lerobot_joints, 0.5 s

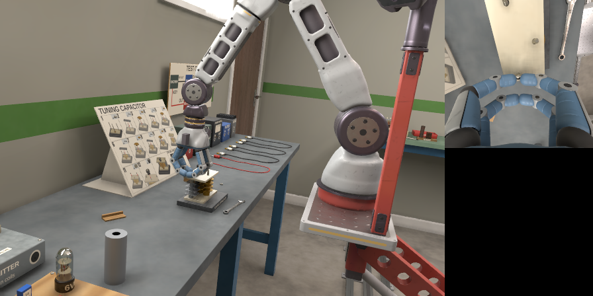R joints -7 28 123 0 29 -166, 693 54 99, 1 1 -100, -99 13 -1, 5, tips 18 -11 130, 18 10 131, -18 7 130, -18 -7 130. Torso joints 482. Base. Camera 281 1070 442, 29 -93 -22, -94 -32 9
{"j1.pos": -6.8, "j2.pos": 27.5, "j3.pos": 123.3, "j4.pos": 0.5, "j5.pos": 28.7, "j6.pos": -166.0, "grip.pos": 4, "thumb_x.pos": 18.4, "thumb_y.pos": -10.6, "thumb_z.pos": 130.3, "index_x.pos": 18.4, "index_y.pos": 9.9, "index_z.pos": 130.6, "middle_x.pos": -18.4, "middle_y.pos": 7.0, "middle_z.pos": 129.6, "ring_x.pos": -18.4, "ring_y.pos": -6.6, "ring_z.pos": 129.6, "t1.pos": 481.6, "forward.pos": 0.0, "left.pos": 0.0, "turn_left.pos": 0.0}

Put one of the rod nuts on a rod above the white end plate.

{"j1.pos": -6.8, "j2.pos": 28.1, "j3.pos": 123.3, "j4.pos": 0.5, "j5.pos": 28.1, "j6.pos": -166.0, "grip.pos": 0, "thumb_x.pos": 18.4, "thumb_y.pos": -6.2, "thumb_z.pos": 128.0, "index_x.pos": 18.4, "index_y.pos": 2.7, "index_z.pos": 127.2, "middle_x.pos": -18.4, "middle_y.pos": 2.0, "middle_z.pos": 127.1, "ring_x.pos": -18.4, "ring_y.pos": -1.6, "ring_z.pos": 127.1, "t1.pos": 481.5, "forward.pos": 0.0, "left.pos": -0.1, "turn_left.pos": 0.0}
